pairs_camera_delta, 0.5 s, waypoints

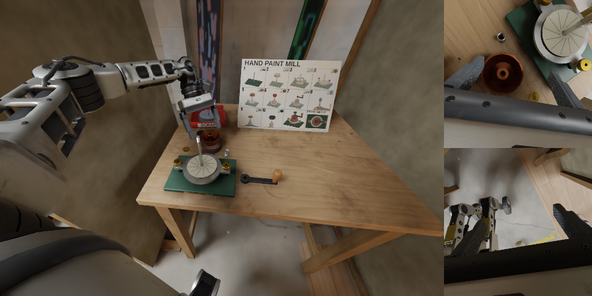R 441 215 147, 0 74 67, 91 28 -31, 110. L -59 -65 541, 30 91 29, -78 41 -47, 106. Base. Head 25 42. Camera 413, 0 -74 -67

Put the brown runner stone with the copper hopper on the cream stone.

R: position x=+0 y=+0 z=+0 | L: position x=+13 y=-13 z=+16 rotation rx=-4.0 ry=+7.5 rz=+3.0 | base forward=+0 left=+0 turn_left=+0.0 | head pan=-0.1 tilt=+0.0
